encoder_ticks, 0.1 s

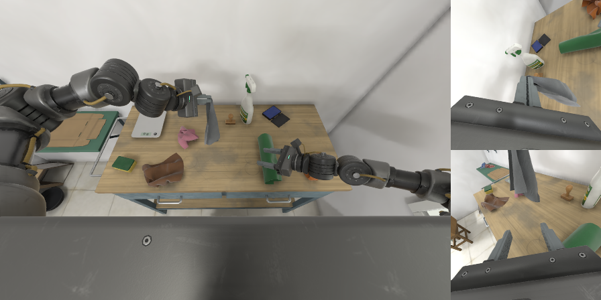R joints 41 63 -84 126 -5 -13 52, 419 -160 1020, 43 77 -47, 87 -49 0, 60. L joints 77 39 -75 125 -48 -38 47, 560 65 1201, 62 -58 -52, -65 0 -76, 2. Torso joints 893. Base. Head 0 59. Camera 118 0 1573, 52 0 -86, 0 -100 0
2512,2762,1094,3486,1994,1896,2644,60,2922,2487,1192,3471,1500,1618,2586,2,893,0,0,2048,2047,2718

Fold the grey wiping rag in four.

2514,2762,1095,3487,1993,1894,2645,60,2955,2483,1183,3467,1488,1632,2614,0,892,0,0,2048,2047,2718
